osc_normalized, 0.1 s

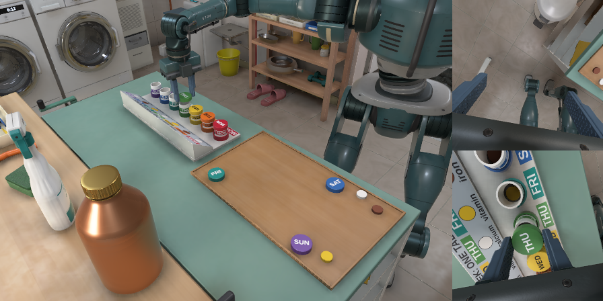R 280 -591 82, -1 -1 -100, -85 52 0, 42. L 446 242 235, 0 0 -100, 0 -100 0, 110. Base. Camera 1046 -31 596, -69 -38 -62, -45 89 -5

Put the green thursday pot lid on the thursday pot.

[-0.001, -0.006, -0.005, 0.000, 0.000, 0.000, 0.29, 0.000, 0.000, 0.000, 0.000, 0.000, 0.000, -1.00, 0.000, 0.000, 0.000]
